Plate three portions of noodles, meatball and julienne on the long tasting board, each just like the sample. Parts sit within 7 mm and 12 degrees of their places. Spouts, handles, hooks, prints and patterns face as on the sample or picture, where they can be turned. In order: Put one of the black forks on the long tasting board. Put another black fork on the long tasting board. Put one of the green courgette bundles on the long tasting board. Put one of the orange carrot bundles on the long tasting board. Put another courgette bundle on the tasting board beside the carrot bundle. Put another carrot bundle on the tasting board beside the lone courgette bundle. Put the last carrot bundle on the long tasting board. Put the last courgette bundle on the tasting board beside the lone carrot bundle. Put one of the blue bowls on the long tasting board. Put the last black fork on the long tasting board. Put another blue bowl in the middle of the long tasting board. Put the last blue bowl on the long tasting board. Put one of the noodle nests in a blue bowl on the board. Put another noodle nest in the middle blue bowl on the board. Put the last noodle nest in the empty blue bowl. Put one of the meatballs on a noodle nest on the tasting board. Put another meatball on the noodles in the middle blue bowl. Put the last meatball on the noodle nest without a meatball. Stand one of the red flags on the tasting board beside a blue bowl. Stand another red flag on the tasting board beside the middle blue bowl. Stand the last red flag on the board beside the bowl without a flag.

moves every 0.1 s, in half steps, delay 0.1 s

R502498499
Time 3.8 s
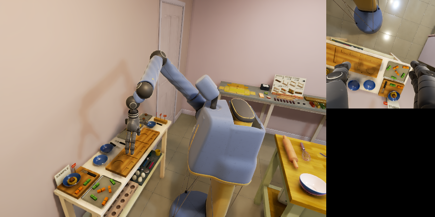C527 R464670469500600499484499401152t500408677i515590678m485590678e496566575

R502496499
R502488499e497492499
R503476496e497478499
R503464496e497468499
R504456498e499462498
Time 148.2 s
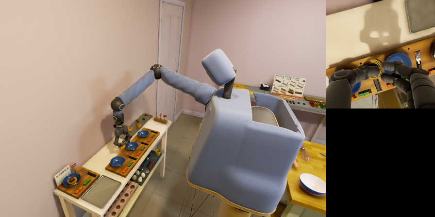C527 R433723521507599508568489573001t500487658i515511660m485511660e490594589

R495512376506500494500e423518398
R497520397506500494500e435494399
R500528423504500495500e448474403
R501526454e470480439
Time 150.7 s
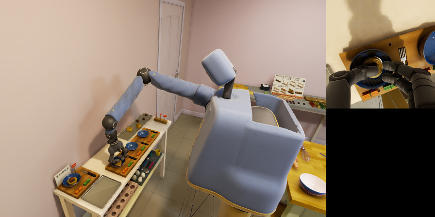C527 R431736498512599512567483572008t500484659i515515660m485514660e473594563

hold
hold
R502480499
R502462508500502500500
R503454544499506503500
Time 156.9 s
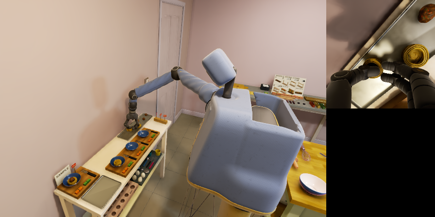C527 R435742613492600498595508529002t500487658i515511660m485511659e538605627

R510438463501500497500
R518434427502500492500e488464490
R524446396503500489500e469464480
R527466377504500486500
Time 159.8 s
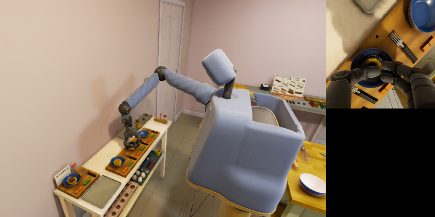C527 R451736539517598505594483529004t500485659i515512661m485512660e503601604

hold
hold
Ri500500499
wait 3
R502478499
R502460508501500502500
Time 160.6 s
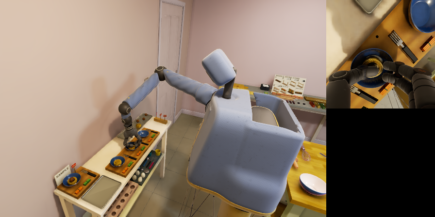C527 R451735539517598505594483529008t500484659i515515660m485515660e503600604

R503452544500500504500e542466532
R507458585498500505500t500498500i500502500m500502500
R507468614498500508500
R507482628497500511500
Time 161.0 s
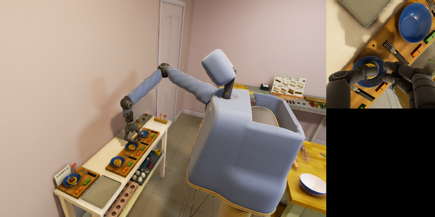C527 R452726552513599504595486529010t500483659i515515660m485516660e517594614

R506490630497500511500e597500564
R505494629497500511500e593500555
R503494630498500510500e586504547
R505496629499500512500e586508542
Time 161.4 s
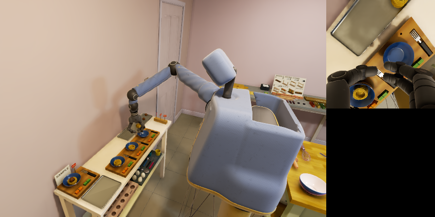C527 R453725580506600501595494529012t500482659i515516660m485517660e537593626

R506500630498500513500
R506504630498500513500
R507508628498500510500
R505514620498500510500e554520521
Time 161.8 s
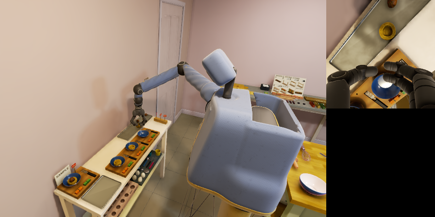C527 R454726609498600499596503529012t500482659i515516660m485517660e554597633

R504524600498500510500e540520515
R503530573500500509500
R502532538
R502526512
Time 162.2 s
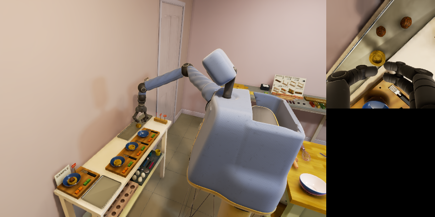C527 R455732629492600497595508529012t500482659i515516660m485517660e560600635

R501514497
R502506495
hold
R501498497
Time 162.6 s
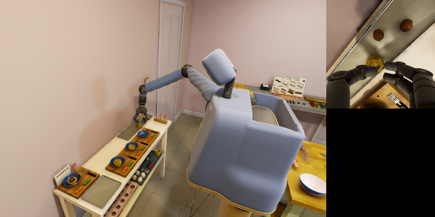C527 R455736629492600498595509529012t500482659i515516660m485517660e560602635

hold
hold
R502512499
R502528499
R500532500
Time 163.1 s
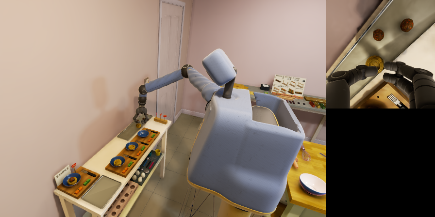C527 R455738630492600498595509529012t500482659i515516660m485517660e559603635

R499524498
R503512496
hold
hold
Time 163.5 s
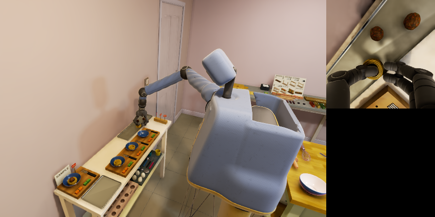C527 R455743630492600498595509529012t500482659i515516660m485517660e558605635

Rt500505500i500496500m500496500
Rt500506500i500495500m500495500
Ri500495500m500495500
Rt500504500i500495500m500498500
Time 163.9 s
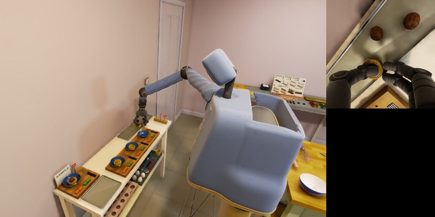C527 R455743630492600498595509529004t500486659i515513660m485513660e558605635

Rt500499500i500499500
Rt500501499i500499499m500498499
Rt500503497i500498498m500497498
hold
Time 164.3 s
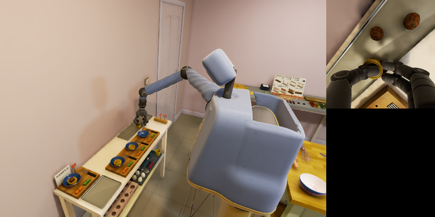C527 R455743630492600498595509529003t500486659i515512660m485513660e558605635

Ri500497498m500497498
Rm500497499
R501496497t500503499
hold
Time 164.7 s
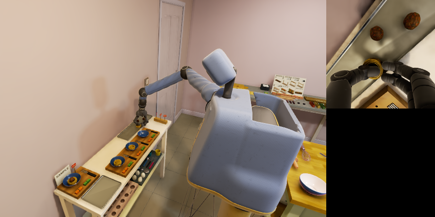C527 R455743630492600498595509529002t500487658i515512660m485512660e558605635

hold
R501476497
R504454491
R512434464502500495500e498468496
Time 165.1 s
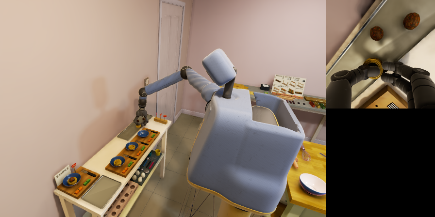C527 R455740630491600498595509529002t500487658i515512660m485511660e560603636

R524432430503500489500e486460491
R532446399505500484500
R542472378505500479500
R542490371506500477500
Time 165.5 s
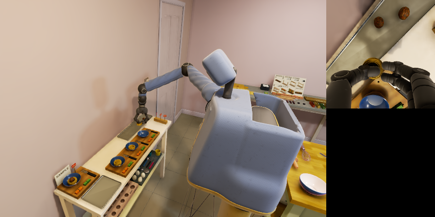C527 R460729614499600500596501530002t500487658i515512660m485511660e555596633

R542498375507500478500
R539500391506500481500e428492471
R533504410503500485500
R521510441502500490500
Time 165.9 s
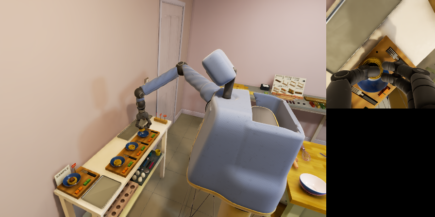C527 R468728590513599505595487529002t500487658i515512660m485511660e542594628

R512518471501500493500
R504514491
R503508496
R501500497
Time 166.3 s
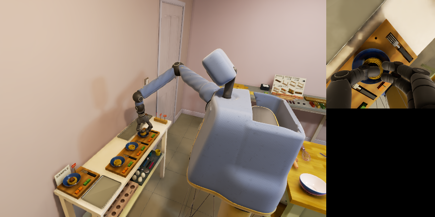C527 R470732585517598506594482529002t500487658i515512660m485511660e538596627

hold
hold
hold
R502506495
R502514495
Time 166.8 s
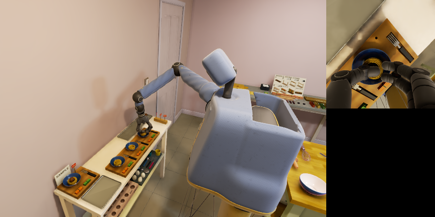C527 R470732584517598505594483529002t500487658i515512660m485511660e538596627

R500516496
R501510497i500497499m500499500
R501504497t500501500i500499500
Rt500499500i500501500m500501500
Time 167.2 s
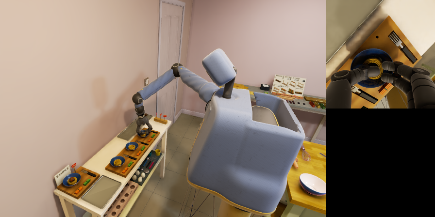C527 R470736584517598505594482529002t500487658i515512660m485512660e537598626

Rt500497500i500502500m500502500
Ri500503500m500503500
hold
Rt500499500
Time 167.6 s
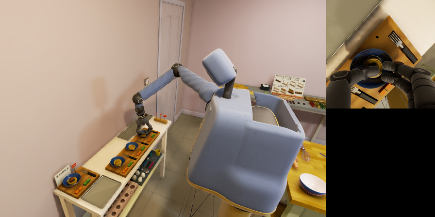C527 R470736584517598505594483529008t500484658i515515660m485514660e537598626

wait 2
R502476499
R499458507
R494450544499500503500e537476514
R491456584498500505500t500496500i500504500m500504500e554480521
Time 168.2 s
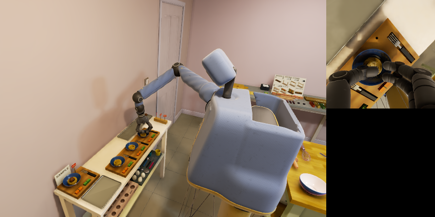C527 R470730586516599505594483529008t500484658i515515660m485514660e541595628

R486466614498502508500t500487500i500512500m500512500e560488523
R483480625498500508500m500512500
R481490630498500508500
R481496630498500508500
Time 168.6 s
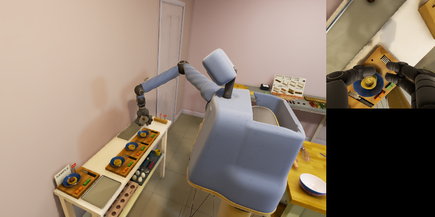C527 R466725611511599503595489529030t500473658i515525660m485525660e553594632

R481498630500500509500e528508510
R482500632500500509500
R481504630500500509500
R482514623500500509500e504542507
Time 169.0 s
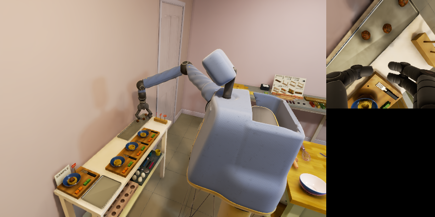C527 R462725639505600500595495529033t500471658i515527660m485527660e558596634

R487526602500500509500e498548505
R491536577
R494534540503500505500
R497526511
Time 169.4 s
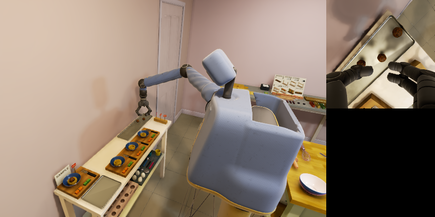C527 R460732660501600499596499529033t500471658i515527660m485527660e557603634

R500516500
R501506497
R502502495
hold
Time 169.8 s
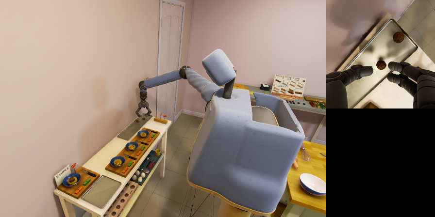C527 R459735661500600500596500529033t500471658i515527660m485527660e557604635

R501498497
hold
hold
R504508498
R505520497
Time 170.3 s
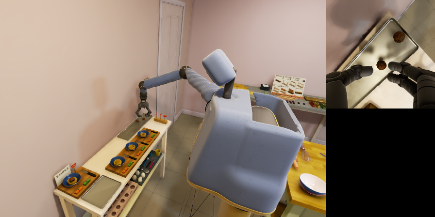C527 R459736661500600500596500529033t500471658i515527660m485527660e556605635

R505524497
R504522498
R504520498
R503516496
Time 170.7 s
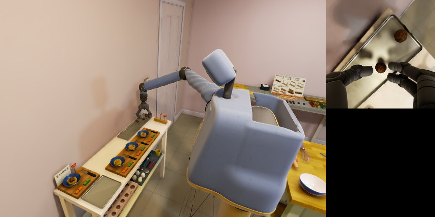C527 R460742661500600500596500529033t500471658i515527660m485527660e556608635

R501506497
hold
hold
Rt500506501i500496500m500495500
Rt500513501i500488500m500488500
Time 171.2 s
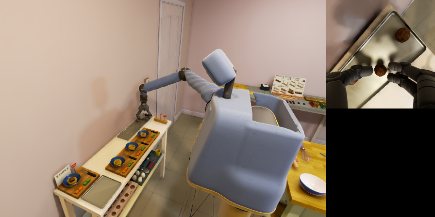C527 R460743661500600500596500529033t500471658i515527660m485527660e556608635

Rt500502500i500499500m500499500
R501496497t500501498i500499499m500500499
Rt500502497m500500498
Ri500498498m500498498
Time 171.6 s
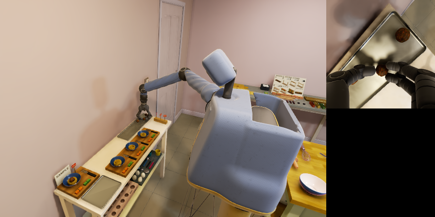C527 R460743661500600500596500529023t500477658i515522660m485523660e555608635

Rt500503499i500498499m500498499
Ri500498499
Rm500498500
R501492497i500498500
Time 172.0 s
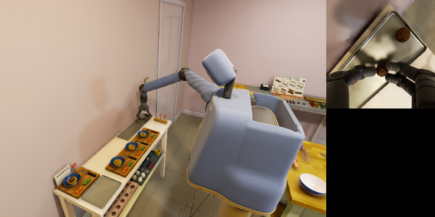C527 R460743661500600500596500529020t500479658i515522659m485522659e555608635

R500476496
R499458489m500498499
R495442462t500503499i500498499
R491434428
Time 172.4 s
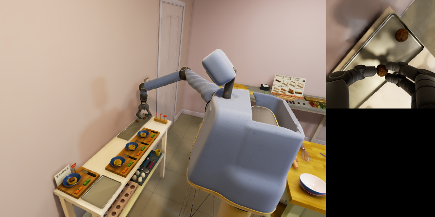C527 R460738659499600500596500529020t500479658i515521660m485521659e558605635

R482442398e491476496
R477458381i500498499e477480492
R477472372m500498500e469488489
R479480371i500498500e467496488
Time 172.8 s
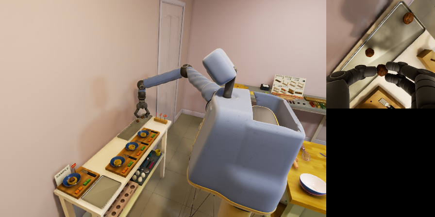C527 R455728638499600501596500529018t500480657i515521659m485521659e556600634

R479484371e461500487
R478486369m500497499e452498482
R478490369i500497499e446498479
R478492369
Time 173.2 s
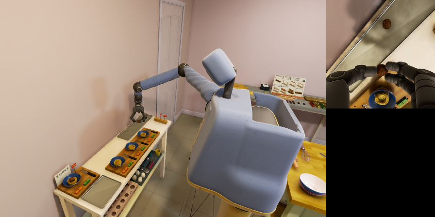C527 R450725611499600501596500529018t500480658i515520660m485520660e547598631

R478494369m500498499
R478496369
R476496370e429500465
R477496372t500503499m500498499
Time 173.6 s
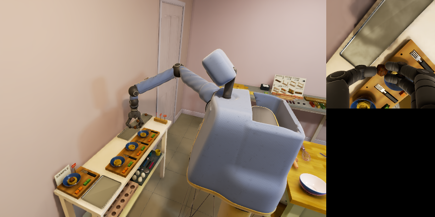C527 R445724583500600501596500529017t500480658i515520660m485520660e533598625

R478496369
R479498371
R479498371e423504448
R477498372
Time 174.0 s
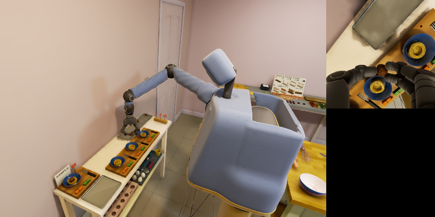C527 R440724556500600501596500529017t500480658i515520660m485520660e517599614

R476496370
R478498369
R479500371e420514427
R479500371e423510423
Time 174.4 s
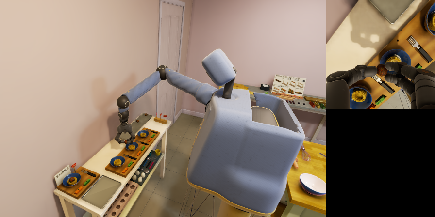C527 R434725528500600500596500529017t500481658i515520660m485520660e499600600

R478500374e425512420
R481504379e430498415
R483506396e441480418
R486508419e456488435
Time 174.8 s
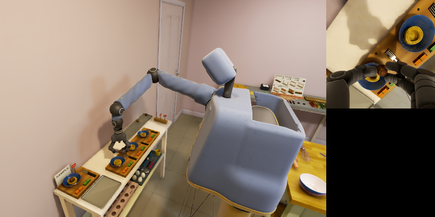C527 R429726502500600501596500529017t500481658i515520660m485520660e484598582

R493510454e476504463
R497514481
R500512496
R502506499
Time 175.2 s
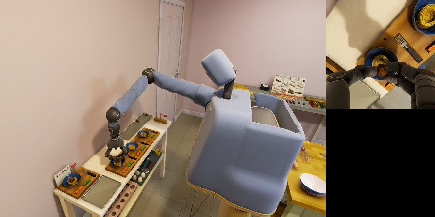C527 R428729494500600500596500529017t500481658i515520660m485520660e480599576

R501502497
hold
hold
hold
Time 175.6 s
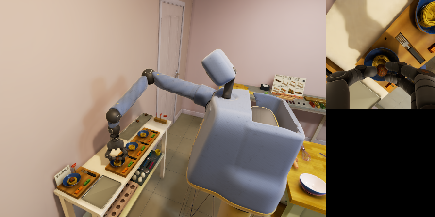C527 R427730493500600500596500529017t500481658i515520660m485520660e480600576

R502498499
hold
hold
hold
R502506499
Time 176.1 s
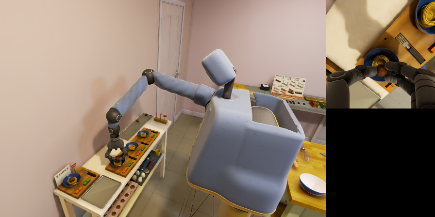C527 R427730494500600500596500529017t500481658i515520660m485520660e480600577

R500516500
R500518500
R501514497
R501510497
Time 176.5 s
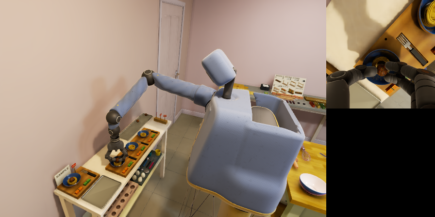C527 R427733494500600500596500529017t500481658i515520660m485520660e480602576

R501508497t500502499
Rt500501500i500499500m500499500
Rt500499500i500501500m500501500
Rt500498500i500502500m500502500
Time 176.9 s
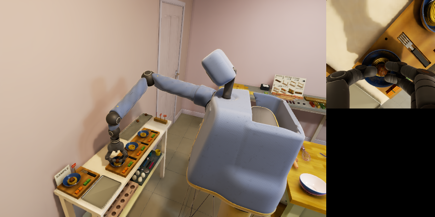C527 R427735494500600500596500529018t500480658i515520660m485520660e480603576

Rt500496500i500504500m500504500
hold
Rt500497500i500502500m500502500
hold
hold
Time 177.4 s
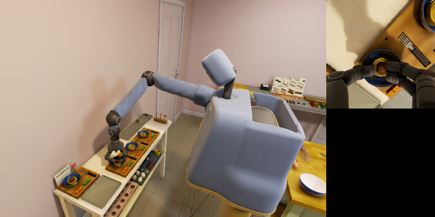C527 R427735494500600500596500529026t500475658i515524660m485524660e480603576

Rt500499501
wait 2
R502480499
R502464508500504500500
R506458545500516500500
R513466584501528497500t500497500i500503500m500503500
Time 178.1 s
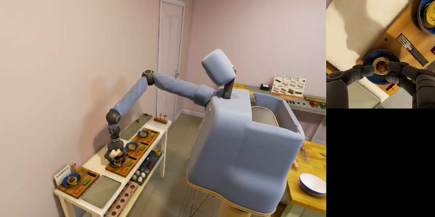C527 R427730496499600500596501527027t500475659i515524660m485524660e483600580

R515474612501536497500e559490577
R513482622500540500500e568490581
R514488624500540500500
R516492623502540499500
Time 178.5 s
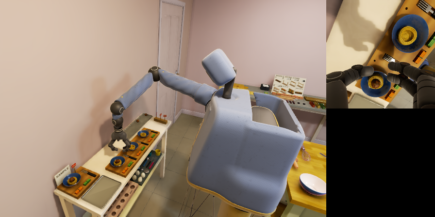C527 R430726520500600500600500500032t500472659i515526660m485527660e497598598

R514492624502542499500
R514494624502542499500e570504563
R514496624502540499500e570504558
R512496625503540501500e570510555
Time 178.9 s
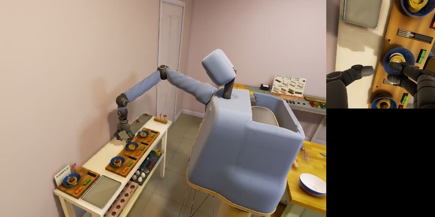C527 R433725547500600499595500470032t500472659i515527660m485527660e513599612

R514496624503542501500e567508548
R514496624502542499500e565510545
R514496624502542499500e562508540
R514498624503540501500e560510536
